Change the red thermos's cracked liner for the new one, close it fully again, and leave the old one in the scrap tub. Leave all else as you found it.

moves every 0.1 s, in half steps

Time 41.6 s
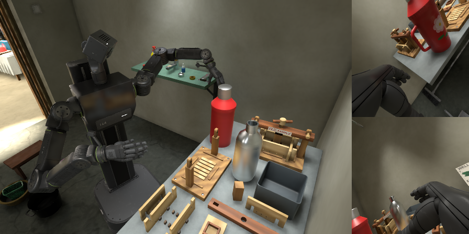C534 R458629397577516562563463432081t513490603i518589604m503590605r489590602l476588586e350676393 L555648551500600500439500579080t513510603i518411604m503411605r489410602l476412586e470607585

R497498499 L497498499
R497496499 L497496499
R497490499e500492500 L497488499e500490500
R496480501e500482500 L497478499e500480500
R496468501e498468501 L497468499e500468500
R497458502e498458501 L496456501e500458500
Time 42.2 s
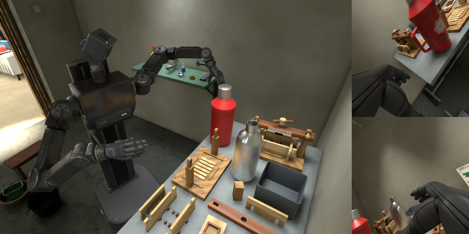C534 R458626397577516562563463432081t513490603i518589604m503590605r489590602l476588586e350673393 L555646551500600500439500579080t513510603i518411604m503411605r489410602l476412586e470605585

R498448501e500448500 L496446501e500450500
R498438501e503442498 L497436502e500444500
R497430499e505440497 L498430501e500440500
R497432499e505440497 L497430499e500440500
R496436501e502442499 L497436499e500442500
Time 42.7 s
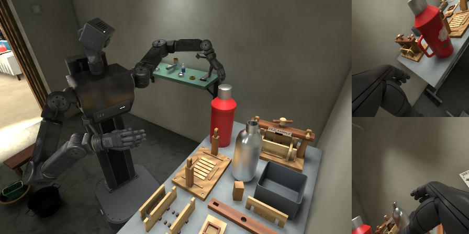C534 R459614397577516562563464432081t513490603i518589604m503590605r489590602l476588586e351662393 L555633551500600500439500579080t513510603i518411604m503411605r489410602l476412586e470594585

R496442501e500442500 L497440499e500442500
R496442501e498442501 L497442499e500442500
R497442499e498442501 L497442499e500442500
R497440499e500442500 L497440499e500442500
R497440499e500442500 L496438501e500442500
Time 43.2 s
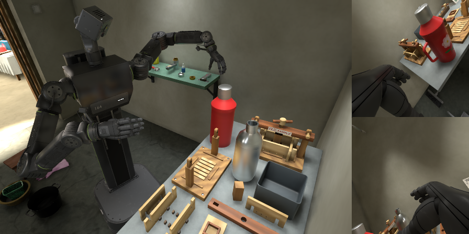C534 R458602397577516562563463432081t513490603i518589604m503590605r489590602l476588586e351650393 L555622551500600500439500579080t513510603i518411604m503411605r489410602l476412586e470582585

R497442499e498442501 L496440501e500442500
R496442501e498442501 L497440502e500440500
R496442501e498442501 L497440499e500442500
R496440501e500442500 L497440499e500442500
R497440499e502442499 L497440499e500442500
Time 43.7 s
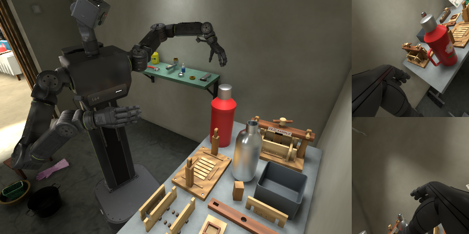C534 R458590397577516562563463432081t513490603i518589604m503590605r489590602l476588586e351638393 L555610551500600500439500579080t513510603i518411604m503411605r489410602l476412586e470570585

R497440499e502442499 L496440501e500442500
R497442499e500442500 L496440501e500442500
R496444501e498442501 L496442501e500442500
R496442501e498442501 L497442499e500442500
R496440501e500442500 L497440499e500442500
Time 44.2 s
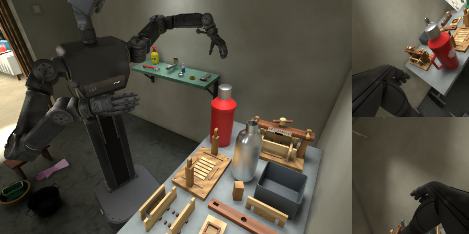C534 R458579397577516562563463432081t513490603i518589604m503590605r489590602l476588586e351626393 L555598551500600500439500579080t513510603i518411604m503411605r489410602l476412586e470558585

R497442499e500442500 L497440499e500442500
R497442499e500442500 L496440501e500442500
R497442499e500442500 L496440501e500442500
R496446501e498444501 L496444501e500444500
R496452501e495448503 L497452499e500448500
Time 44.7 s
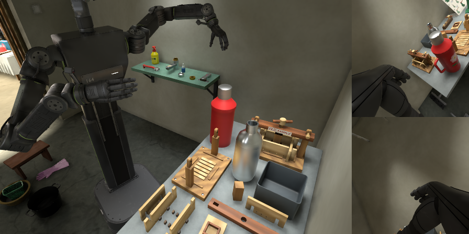C534 R459567397577516562563463432081t513490603i518589604m503590605r489590602l476588586e351615393 L555586551500600500439500579080t513510603i518411604m503411605r489410602l476412586e470546585

R496464501e493458505 L497464499e500456500
R496474501e495470503 L497474499e500470500
hold
hold
hold
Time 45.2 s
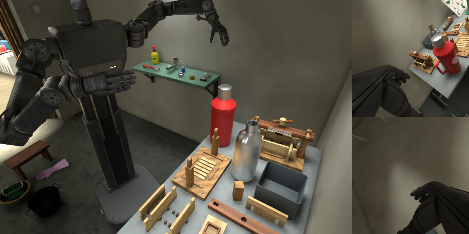C534 R458562397577516562563463432081t513490603i518589604m503590605r489590602l476588586e350609393 L555581551500600500439500579080t513510603i518411604m503411605r489410602l476412586e470540585

hold
B501502504
B503505514
B506510528
B509516541
B512521552
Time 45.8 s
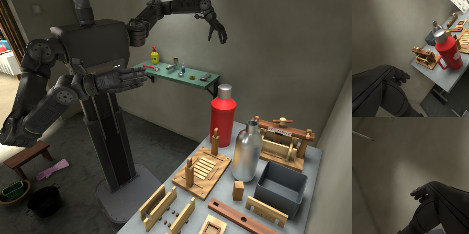C534 R466562400573516566567463435081t513490603i518589604m503590605r489590602l476588586e362609391 L554581560500600500435500576080t513510603i518411604m503411605r489410602l476412586e468540591

B514524562
B515527569
B516529574
L495498503 B516530577
B516530578
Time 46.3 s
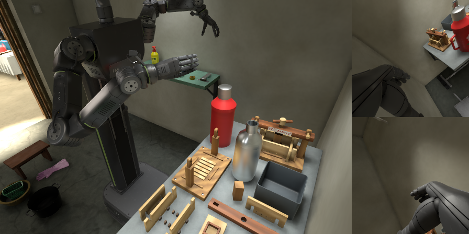C534 R503562424555516582581464453081t513490603i518589604m503590605r489590602l476588586e406609390 L550581600500600500418500558080t513510603i518411604m503411605r489410602l476412586e457540610

B516530575
B515528571
B513525564
B512521555
B510517544
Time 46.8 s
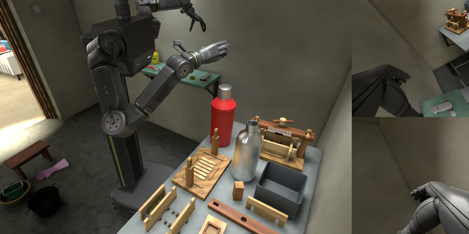C534 R536562462530517594590464477081t513490603i518589604m503590605r489590602l476588586e447609399 L532582644500600500406500533080t513510603i518411604m503411605r489410602l476412586e442541625

B507512532
B504507518
hold
hold
hold
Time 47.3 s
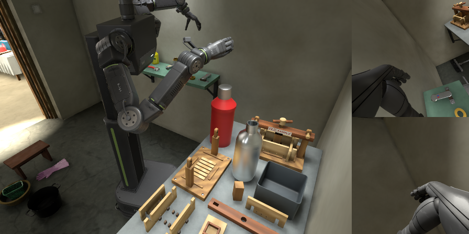C534 R542562471524516596592463483081t513490603i518589604m503590605r489590602l476588586e457609403 L526581653500600500404500527080t513510603i518411604m503411605r489410602l476412586e438540629

hold
hold
hold
hold
hold
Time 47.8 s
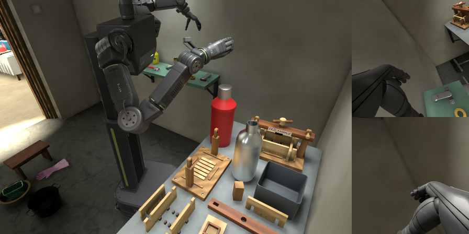C534 R542562471524516596592463483081t513490603i518589604m503590605r489590602l476588586e457609403 L527581652500600500404500527080t513510603i518411604m503411605r489410602l476412586e439541629

hold
hold
hold
L502500496
L516506489502500503500
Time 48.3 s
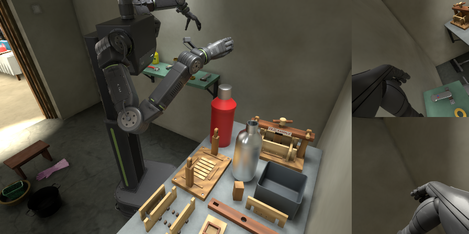C534 R542562471524516596591463483081t513490603i518589604m503590605r489590602l476588586e457609403 L527581652500600500404500527080t513510603i518411604m503411605r489410602l476412586e439541629

L541518474504498509500e536496509
L570532454507496514500e563502517
L601552428510496518500e590506521
L629570399511496516500e617514521
L649592363509496513500e641526517
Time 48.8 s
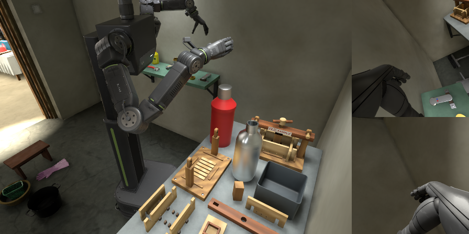C534 R541562471525516596591463483081t513490603i518589604m503590605r489590602l476588586e457609403 L541589643490599504404489525080t513510603i518411604m503411605r489410602l476412586e452541632

L656610322
L653626278498498497500
L635634231485500489500
L607634190468500481500
L569622156449500479500e645634446
